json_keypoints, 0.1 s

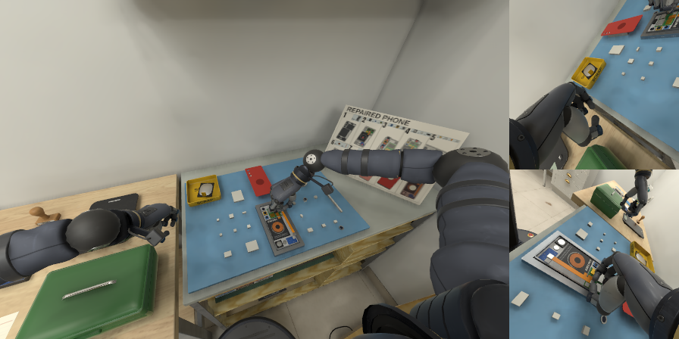R 455 -200 917, -5 3 -100, -10 99 4, 0, tips 18 35 106, 19 55 107, 6 45 62, -10 43 56, -22 42 51. L 440 168 969, 0 0 -100, -90 43 0, 6, tips 18 -32 106, 18 -61 108, 7 -43 74, -10 -40 66, -21 -39 59. Base. Camera 131 -20 1457, 71 -18 -68, -24 -97 0
{"right": {"points": [461.0, -204.1, 1037.1, 455.9, -210.3, 917.0, 454.0, -190.4, 917.7], "thumb": [18.0, 35.4, 106.3], "index": [18.9, 55.2, 107.4], "middle": [6.5, 45.3, 62.4], "ring": [-10.1, 42.5, 55.7], "little": [-22.0, 41.7, 50.6]}, "left": {"points": [439.5, 167.9, 1088.8, 428.2, 173.4, 968.8, 451.2, 162.3, 968.8], "thumb": [17.6, -31.8, 106.3], "index": [18.2, -61.4, 108.1], "middle": [6.6, -43.3, 73.9], "ring": [-10.1, -40.2, 65.8], "little": [-21.0, -38.9, 59.5]}, "base": [0.0, 0.0, 0.000]}

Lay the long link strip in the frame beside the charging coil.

{"right": {"points": [457.7, -202.8, 1030.1, 454.9, -211.7, 910.0, 453.1, -191.3, 910.3], "thumb": [18.1, 40.4, 103.4], "index": [19.6, 51.1, 105.2], "middle": [6.5, 44.5, 62.9], "ring": [-10.7, 42.1, 56.3], "little": [-21.2, 40.9, 51.3]}, "left": {"points": [439.6, 167.9, 1088.7, 428.0, 173.5, 968.7, 451.5, 162.2, 968.7], "thumb": [17.8, -32.1, 106.3], "index": [18.2, -61.3, 108.0], "middle": [6.5, -43.7, 73.5], "ring": [-10.2, -40.4, 65.4], "little": [-20.7, -38.8, 59.6]}}
